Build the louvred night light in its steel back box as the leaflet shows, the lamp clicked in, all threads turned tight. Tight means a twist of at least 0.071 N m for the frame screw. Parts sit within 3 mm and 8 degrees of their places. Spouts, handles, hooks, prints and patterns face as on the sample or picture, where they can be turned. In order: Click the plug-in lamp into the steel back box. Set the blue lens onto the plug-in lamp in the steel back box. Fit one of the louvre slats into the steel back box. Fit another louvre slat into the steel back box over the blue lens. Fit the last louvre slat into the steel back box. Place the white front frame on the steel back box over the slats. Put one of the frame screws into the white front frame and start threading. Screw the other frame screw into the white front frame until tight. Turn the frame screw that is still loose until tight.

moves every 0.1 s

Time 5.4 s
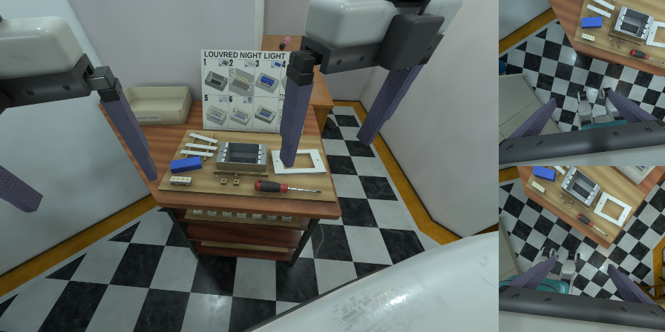C547 R529549303500600500594500534128e602496295 L449552288500600500594500534128e389497244 E480547

hold
B503500495
B510500482
B520499465
R501501502 B529499451
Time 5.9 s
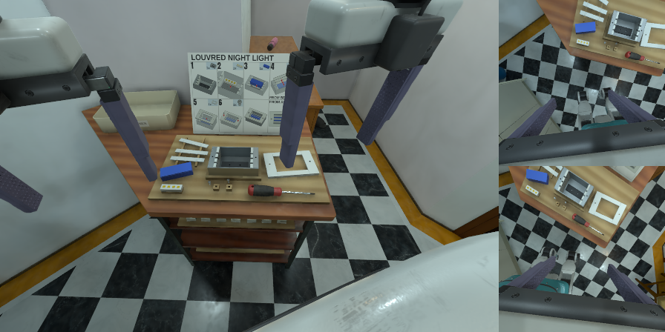C547 R529549303500600500594500534128e601496295 L449552288500600500594500534128e389497240 E480547

L501501502 B535498441
B537498435
L501500501 B537498435
B534498441
B528498451
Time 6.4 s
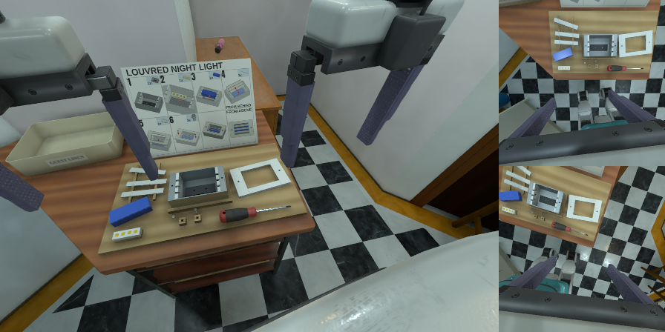C547 R529550303500600500594500534128e601496295 L449552288500600500594500534128e389497240 E480547

B520499465
L500499498 B510500482
R499499498
L499499498
hold
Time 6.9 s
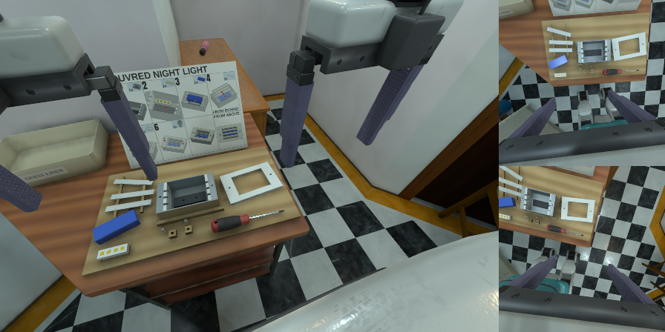C547 R529549303500600500594500534128e602496295 L449552288500600500594500534128e389497245 E480547

hold
hold
E510500
E535501
E564502
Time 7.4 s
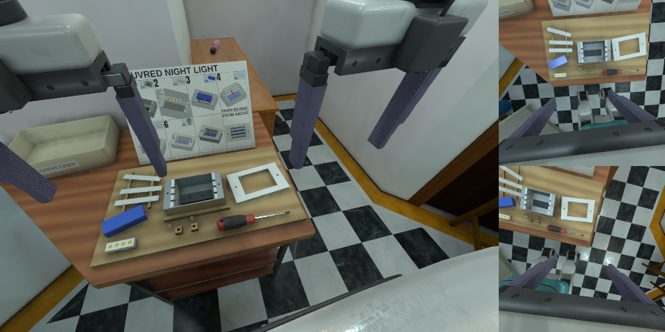C547 R535549301500600500596500526128e607496286 L454552292500600500596500526128e390497253 E484547

E582503
E580502
E557502
hold
hold
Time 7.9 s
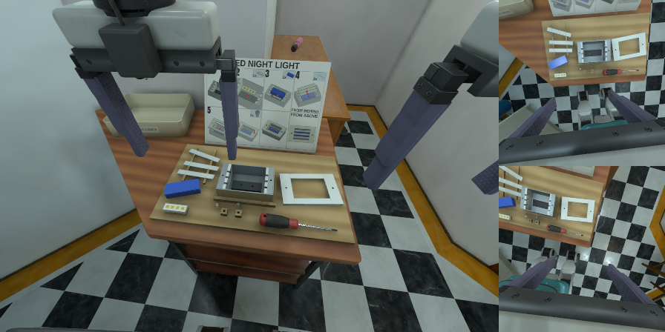C548 R556549285500600500600500494128e619496248 L476551303500600500600500494128e404497287 E503548

hold
hold
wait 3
L500500501
L502502503501501499500
L505504508503502498500
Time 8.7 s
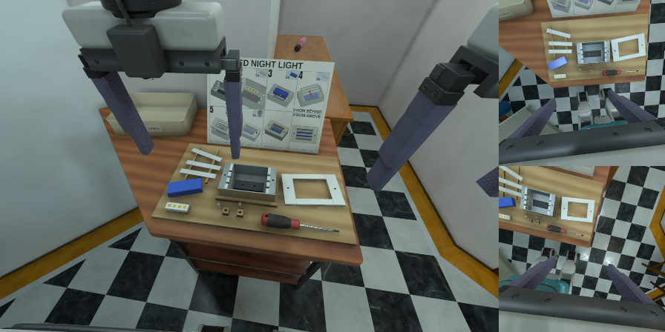C548 R556549285500600500600500493128e620496248 L477552304501600501600499492128e404497288 E504548

L507505513505503496500
L510507517506504495500e496504500
L512508521508506494500e496504500
L515508526510508493500e495506501
L517508530512509492500e494508502
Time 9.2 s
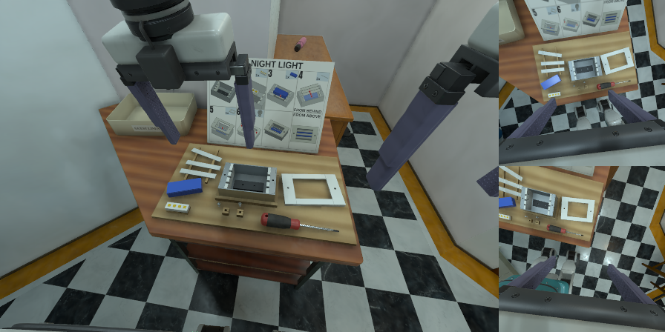C548 R556549285500600500600500493128e620496248 L484556316513598515597490480128e403500288 E504548

L518507533515511491500e493509501
L520505535517513491500e492510501
L522503536519515491500e493511501
L524500537521517492500e492512501
L525496535524519492500e492514501
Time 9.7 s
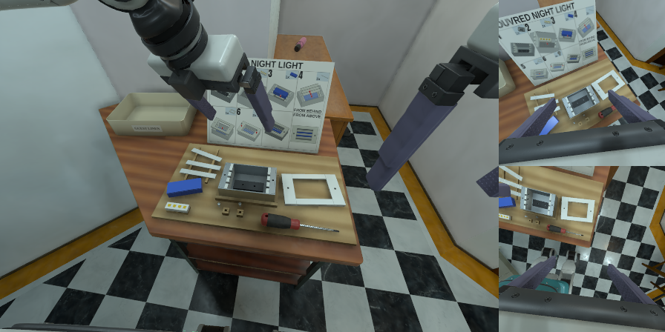C548 R556549285500600500600500493128e620496248 L496558335536584540585488449128e399505289 E504548

L527492531526521493500e490514500
L528488526528523494500e490515500
L529484520531525494500e489515499
L530479511534527495500e489515498
L531475500536528496500e490515498
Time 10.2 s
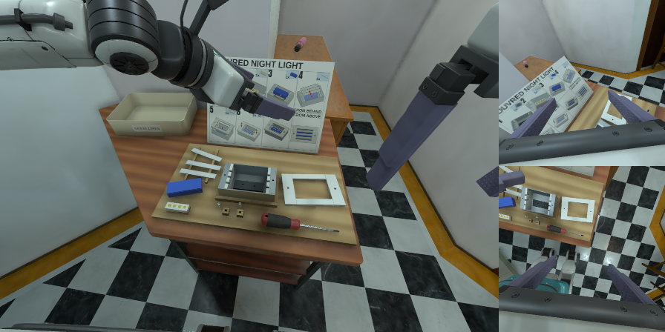C548 R556549285500600500600500493128e620496248 L512549346567550555552521417128e395513289 E504548

L530471490538529497500e491515498
L528469480540529498500e491515498
L524469470541529499500e492512497
L520470461542529499500e491510496
L516474454542529500500
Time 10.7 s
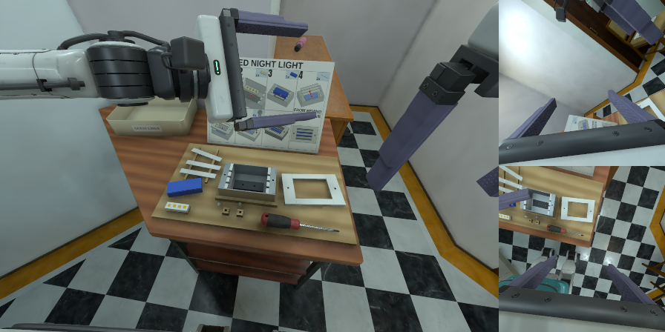C548 R556549285500600500600500493128e620496248 L525533330594512532510580440128e390519288 E504548

L510482449542529501500
L504491448543528502500
L498502448542527504500e497506498
L492514450541527507500e497505498
L485527456540527509500e497503498
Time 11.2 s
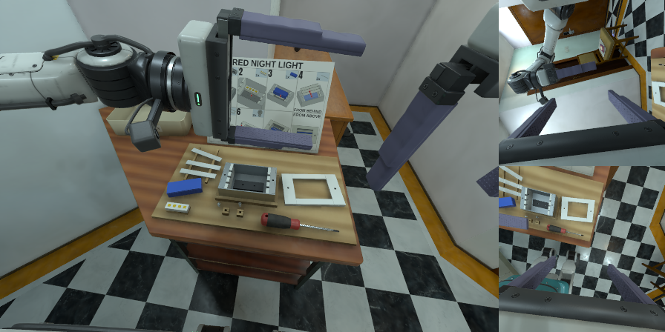C548 R556549285500600500600500493128e620496248 L524534302598513487489598518128e387522286 E504548

L479537464538526511500e498501498
L473545472535525513500e498501498
L467550481533524516500e497502498
L462552491532523517500e497501498
L457552501529521518500e498500498
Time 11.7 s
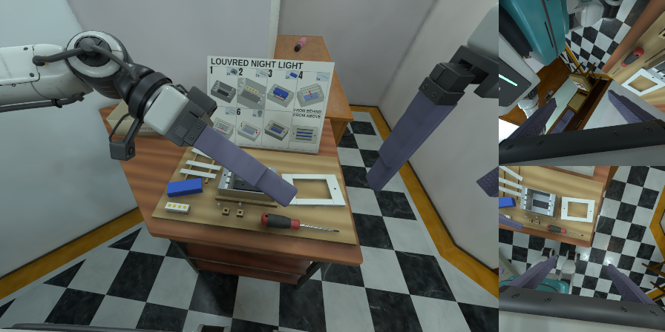C548 R556549285500600500600500493128e620496248 L507560292578554467491561578128e385523285 E504548

L454549509526519520500e500497499
L451545515524518521500e499498499
L449539519521516521500e499500499
L449533523519514520500e499501499
L451526525517512520500e499499499
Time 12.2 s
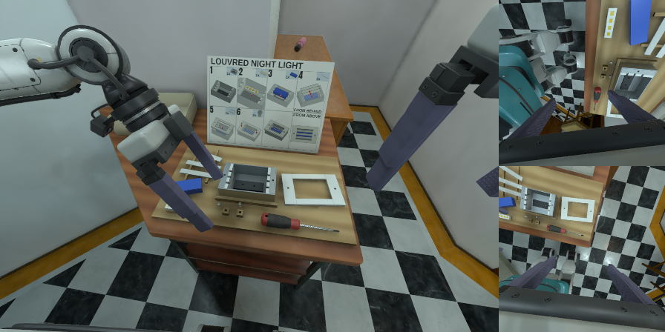C548 R556549285500600500600500493128e620496248 L479582302542588478503522597128e384523283 E504548

L453520525514509519500e501498500
L456514523512508518500e500500500
L460509521510507516500
L465506519509505514500
L469503516507504513500
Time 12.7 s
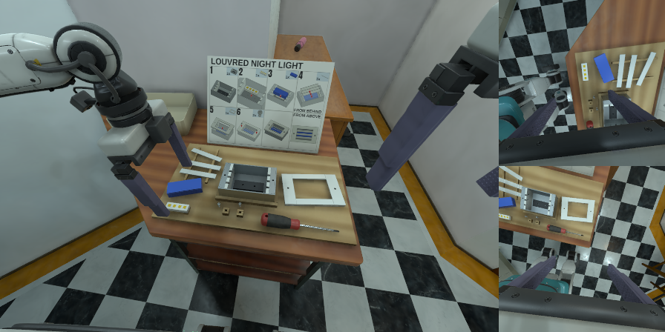C548 R556549285500600500600500493128e620496248 L457588314511599494512504599128e383523282 E504548

L475501513505503511500e500502501
L481500510504502508500
L487501507503501506500
L493500504
L498500501501500501500
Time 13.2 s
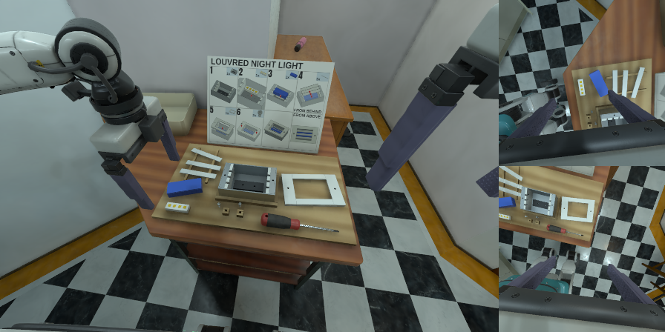C548 R556549285500600500600500493128e620496248 L449588318500600500515500599128e383523282 E504548

L499500500
L500500500
hold
L501502500500500500460
L501511500500500500460
L500523500500500500460
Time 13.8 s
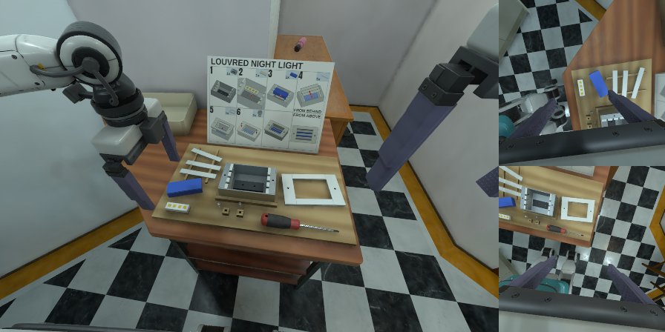C548 R556549285500600500600500493128e620496248 L449590318500600500515500599128e383524283 E504548

L500537499
L500545499500500500460
L500539500500500500460
L500527500500500500460
L501513500500500500475
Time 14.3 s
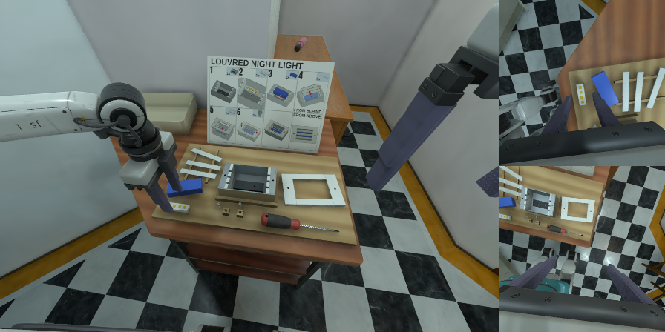C548 R556549285500600500600500493128e620496248 L449610318500600500515500599044e383532284 E504548

L500504500
L500500500
hold
hold
hold
L500509500
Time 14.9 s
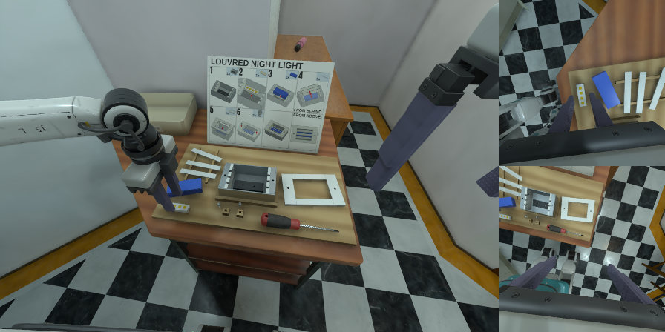C548 R556549285500600500600500493128e620496248 L449611318500600500515500599038e383532284 E504548

L500518499
L501520499
L500516500
L500509500
L500503500
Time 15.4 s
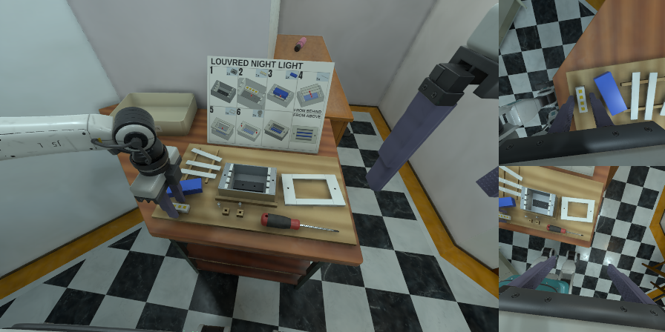C548 R556549285500600500600500493128e620496248 L449619317500600500515500599038e384536285 E504548

hold
L500500500
L500500500500500499462
Le498497499
L500500500500500500500
hold
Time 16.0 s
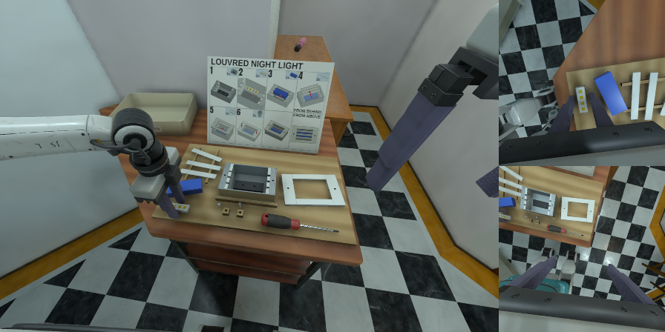C548 R556549285500600500600500493128e620496248 L449619317500600500515500599038e384536285 E504548

hold
hold
hold
hold
L500488500
L502476501
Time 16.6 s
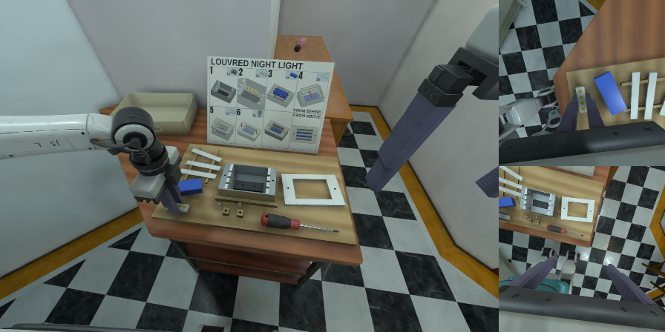C548 R556549285500600500600500493128e620496247 L449617317500600500515500599019e384535284 E504548

L513466505
L526463510
L542475517
L554492521e546494533
L558500523e554496532
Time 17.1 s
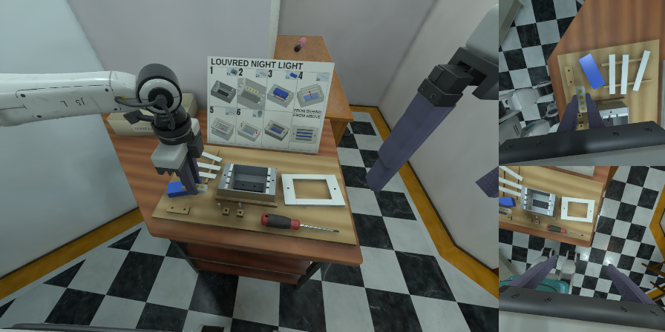C548 R556549285500600500600500493128e620496248 L467603324500600499515501599019e398529295 E504548

L558501523
L557501522
L553501521
L541501517
L527501511
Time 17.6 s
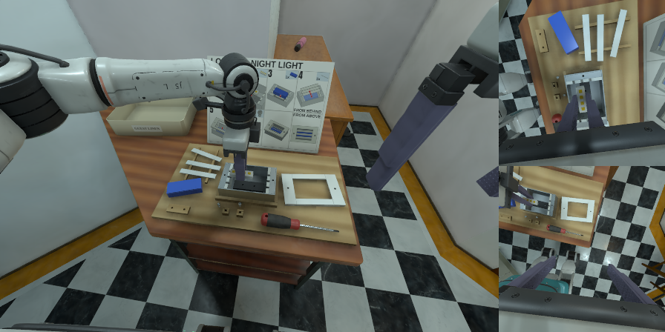C548 R556549285500600500600500493128e619496248 L495604335499600499515501599019e427530306 E504548

L513501506
hold
hold
hold
hold
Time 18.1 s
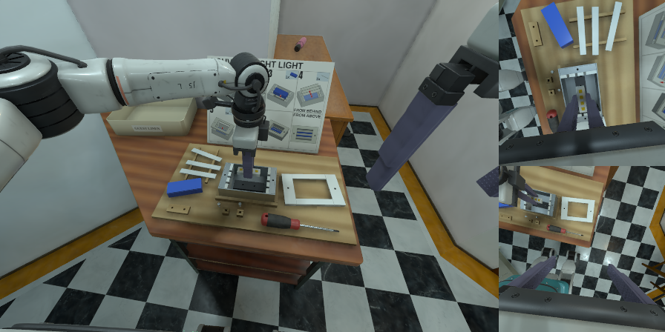C548 R556549285500600500600500493128e620496248 L499604337500600500515500599019e431530306 E504548

L499509500
L499518500
L500524500
L501524500
L500519500
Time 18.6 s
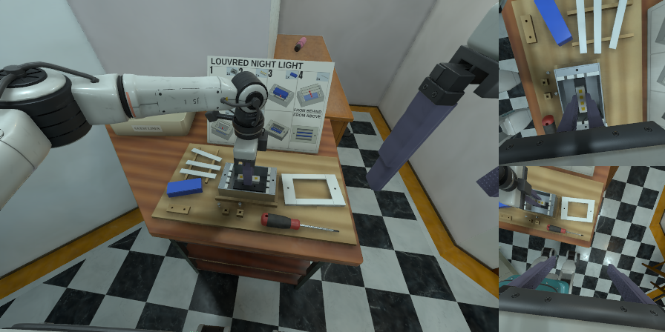C548 R556549285500600500600500493128e620496248 L499613336500600499515501599019e431535306 E504548

L500513500
L500510500
L500508500
L500511500
L500515500
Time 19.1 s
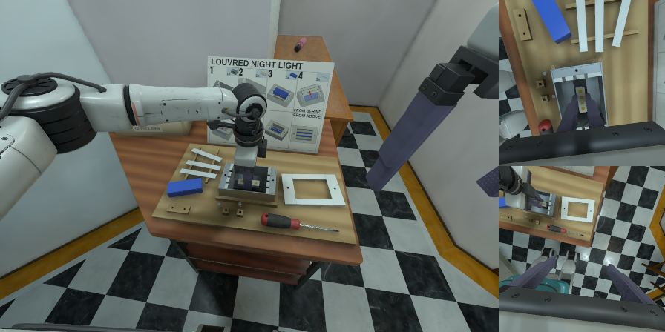C548 R556549285500600500600500493128e620496248 L499617337500600500515500599019e431537307 E504548

L500520500500500500500
L499523500
L499522500
hold
L499514500
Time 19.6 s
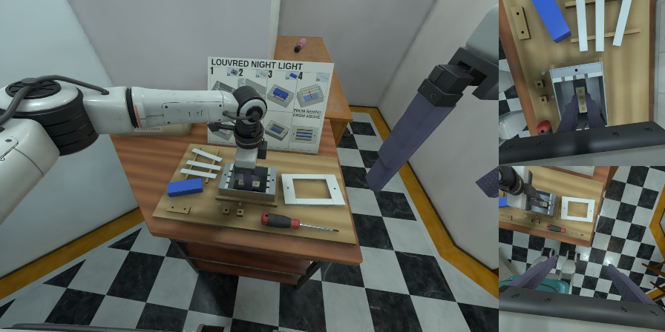C548 R556549285500600500600500493128e620496248 L499618337500600500515500599019e432538307 E504548

L499509500
L499504500
L499501500
L499500500
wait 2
L499500500500500500510
L499500500500500500509
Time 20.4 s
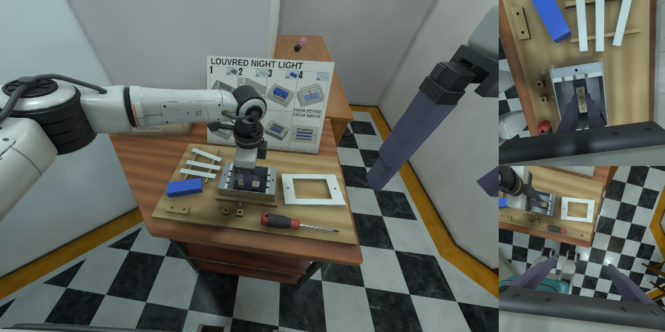C548 R556549285500600500600500493128e620496248 L499618336500600500515500599019e431537306 E504548

hold
hold
hold
hold
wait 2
L500489500500500500529
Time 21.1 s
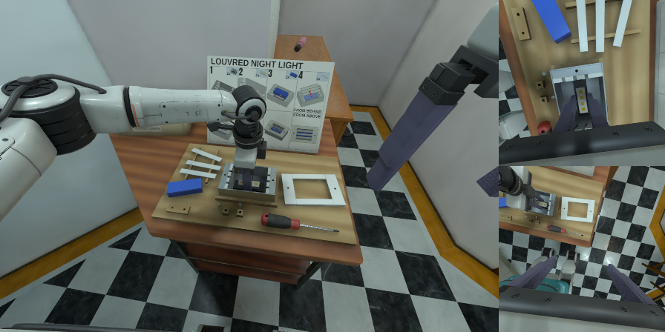C548 R556549285500600500600500493128e620496248 L499618336500600500515500599028e431537306 E504548

L498478500
L489468500500498500500
L475466499500494500500
L458477499500491500500
L446493497499488500500e453492487
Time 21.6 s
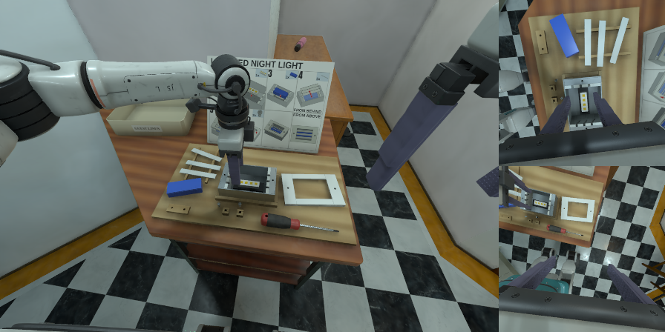C548 R556549285500600500600500493128e620496248 L488604336500600501507499600057e420530304 E504548

L440500497499487500500e450494482
L441501497500487500500
L443504497499488501500
L448508498499490501500
L463513498500494501500
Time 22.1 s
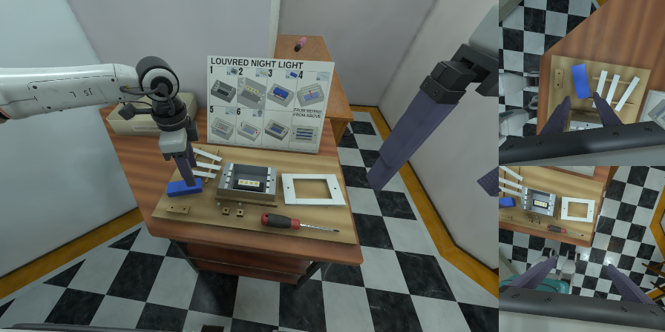C548 R556549285500600500600500493128e620496248 L457605335501600500484500599057e394529293 E504548

L479514499
L491509500
L497503500499499500500
hold
L501500500500500500500
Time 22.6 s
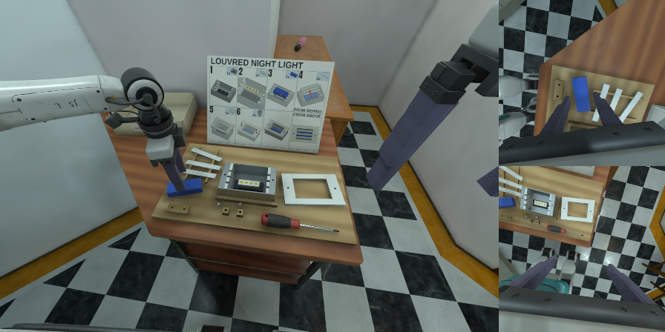C548 R556549285500600500600500493128e620496248 L451609335500600500481500598057e391531290 E504548

L501501500
L500506500
L500512500
L500515500
L500515500
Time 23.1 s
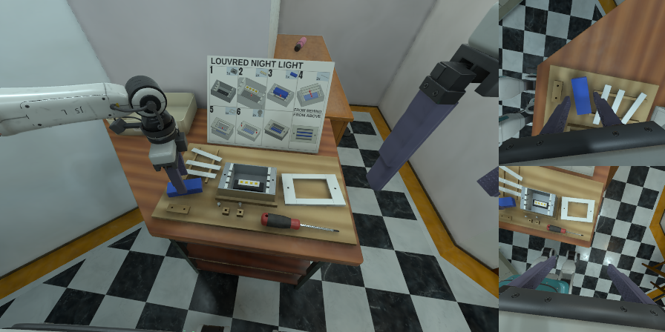C548 R556549285500600500600500493128e620496248 L451613335500600500481500598057e391533291 E504548

L501512500
L500510500
L500506500
L500502500
hold
hold
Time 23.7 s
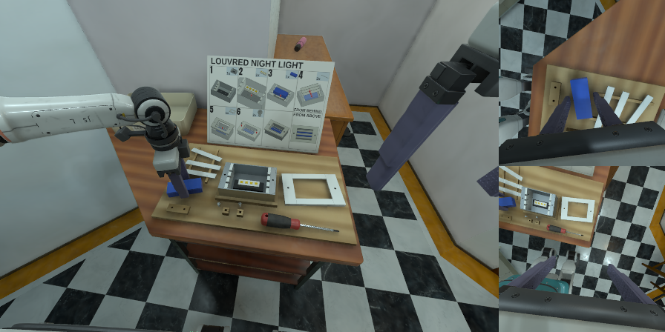C548 R556549285500600500600500493128e620496248 L451618335500600500481500598057e391535291 E504548

L500500500500500500479
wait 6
L500500500500500500496
hold
hold
L500489500
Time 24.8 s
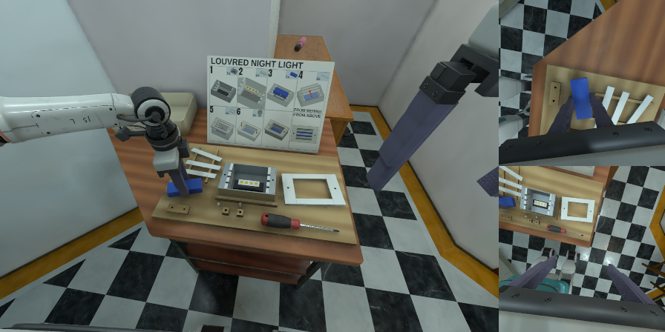C548 R556549285500600500600500493128e620496248 L451618335500600500481500598039e391535291 E504548

L501477500
L508464500500501500500
L518458501500504500500e510479506
L536470502500508501500
L552487502500510501500
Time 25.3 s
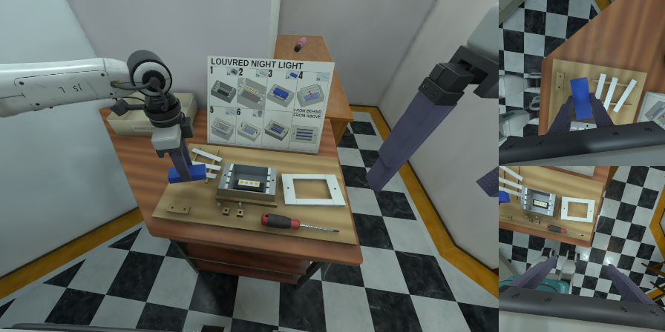C548 R556549285500600500600500493128e620496248 L460601335500600500488500599039e397528294 E504548

L560498502500512500500
L561500503500512499500
L558501503500512499500
L554501503501511499500
L541501502501508499500
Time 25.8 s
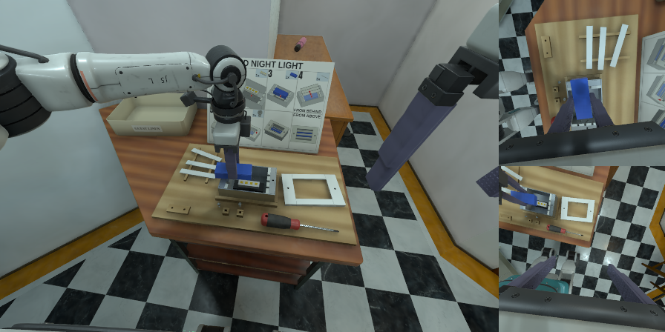C548 R556549285500600500600500493128e620496248 L492601336500600500510500600039e424528305 E504548

L527500501501505500500
L513500501
L504500500500501499500
hold
L499500500
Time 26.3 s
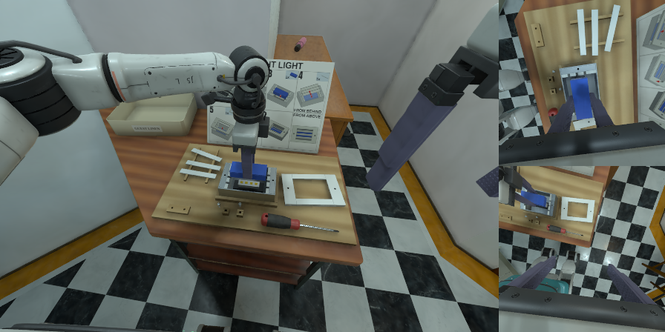C548 R556549285500600500600500493128e620496248 L499601336500600500515500599039e430529306 E504548

hold
hold
L500509501
L499518501
L500523500
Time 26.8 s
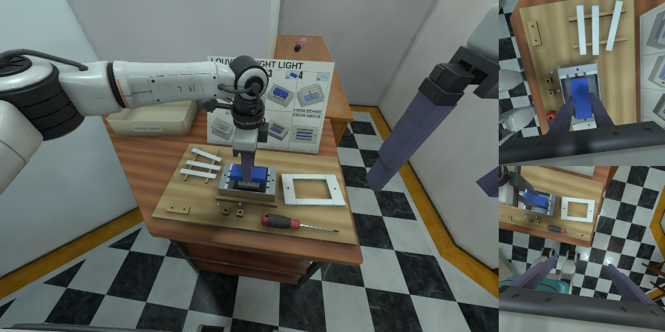C548 R556549285500600500600500493128e620496248 L499606337500600500515500599039e430531306 E504548

L500522500
L500517500
L500513500
L500511500
L500511500
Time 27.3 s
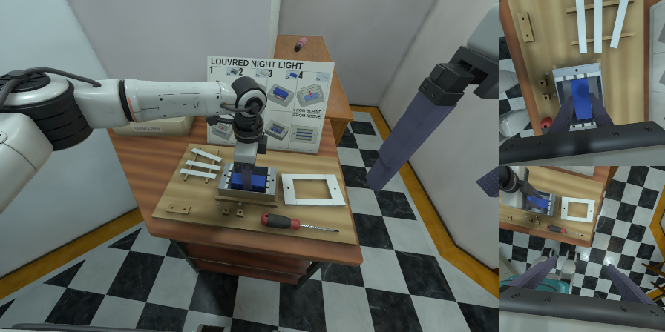C548 R556549285500600500600500493128e620496248 L499615337500600500515500599039e431536306 E504548

L500510500
L500508500
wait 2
L500501500500500500510
L500501500500500500507
hold
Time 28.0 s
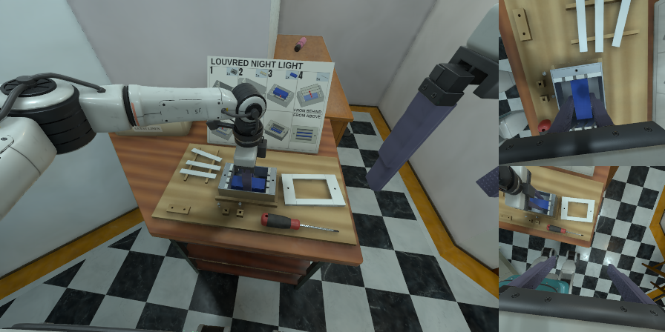C548 R556549285500600500600500493128e620496248 L499617337500600500515500599039e431537307 E504548

hold
hold
hold
hold
hold
R492504505502502502460 L500490500
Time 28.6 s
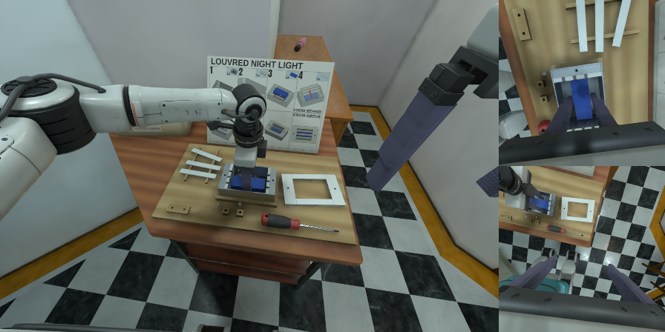C548 R556549285500600500600500493128e620496248 L499617336500600500515500599046e431537306 E504548

R482510511505505504460 L498479501e498486500
R470516518508508506460 L489470503500501500500
R461521523510511507460 L476468506500502501500
R455524526511513509460e484492517 L462479511500502500500
R453525528512513510460e480490518 L451493515500502500500
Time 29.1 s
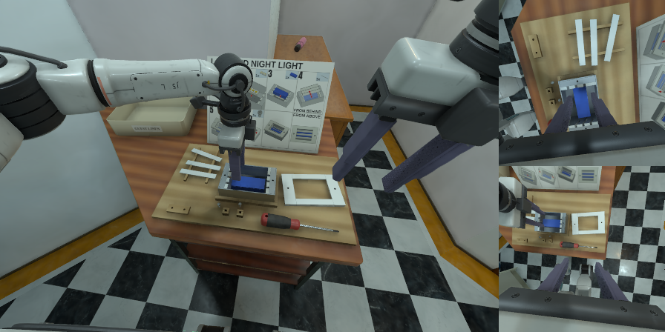C548 R539559295490598516596513477054e614493255 L489604340500600501517499599046e422530305 E504548

R453524529513513510464e476489521 L446500516499503500500
R453524529513513510500e471489524 L446502516499503500500
R453524529513513511500e464489526 L450509515500502501500
R453524529513514511500 L458517512500502501500
R454524529513514510500 L473520508
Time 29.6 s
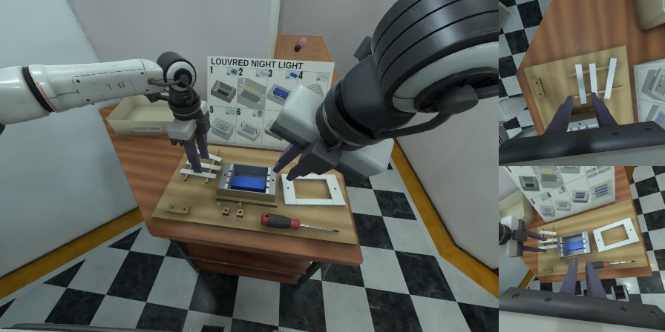C548 R514572311481589542584537460018e596487269 L462608348500600500522500598046e405532299 E504548

R454523529513513510500 L486518504
R455523529513513510500 L494510502
R455523529513513510500
R457521528513513510500
R461519525512512510500
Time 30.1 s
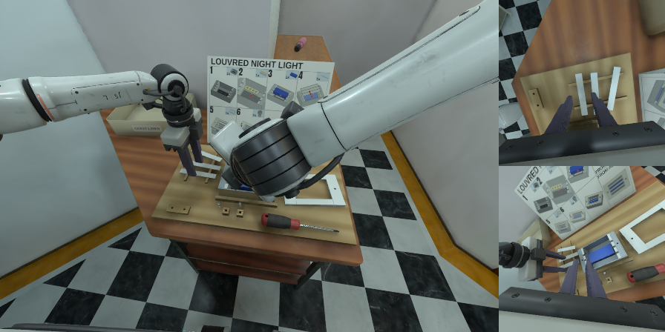C548 R489585327481573566565560452018e565494286 L458613349500600500522500598046e403534298 E504548

R470514519510509508500
R480509513507506505500
R490504507
hold
R500500500
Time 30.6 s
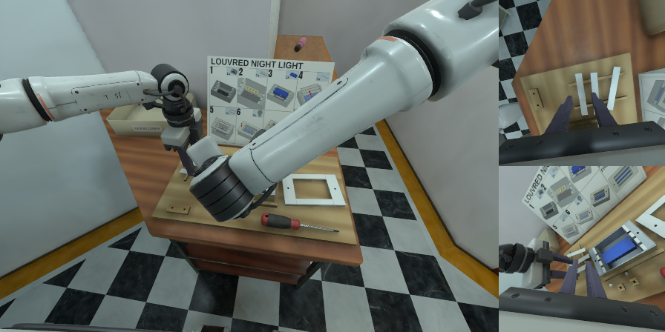C548 R480589333482564574555569453018e552502291 L458613349500600500522500598046e403534299 E504548

hold
L500501500500500500480
hold
L500500500
hold
hold
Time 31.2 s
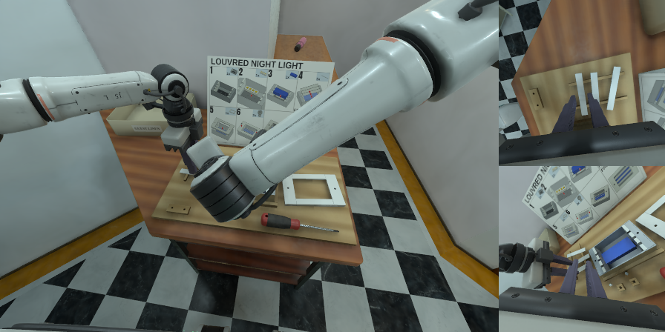C548 R480590333482564574555569453018e552502291 L458613349500600500522500598026e403534299 E504548

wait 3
L500501500
L500509500
L500517500
L500518500
L500515500
